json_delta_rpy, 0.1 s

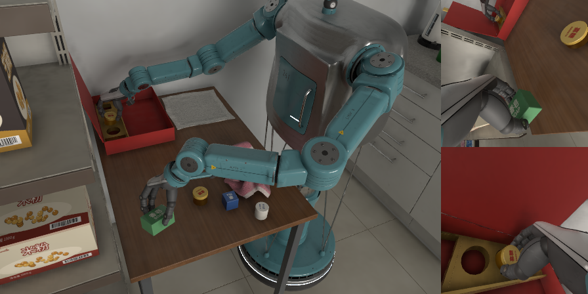R 668 -407 54, 14 -10 -98, 80 -57 18, 41, tips 15 17 125, 21 74 126, 4 74 126. L 644 192 117, 31 33 -89, -42 89 19, 45, tips 15 -16 124, 21 -75 125, 4 -76 125. Base. Camera 754 778 827, -34 -70 -63, -91 40 4

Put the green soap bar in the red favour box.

{"right": {"position": {"x": 0.1, "y": -0.2, "z": -2.2}, "grip": 0.28}, "left": {"grip": 0.32}}
